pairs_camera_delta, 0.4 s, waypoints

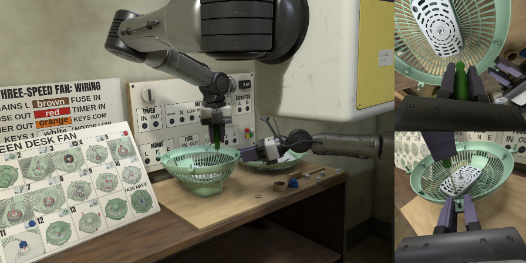R 155 76 1064, -93 28 25, 19 -21 96, 16. L 62 22 1055, 6 98 20, 100 -8 6, 21. Base. Camera 431, -6 -98 -20

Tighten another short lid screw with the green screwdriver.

R: position x=+0 y=+0 z=+0 rotation rx=+0.0 ry=-0.1 rz=-0.1 grip=-7 | L: position x=+2 y=+2 z=-1 rotation rx=+2.6 ry=+42.8 rz=+8.9 grip=-8
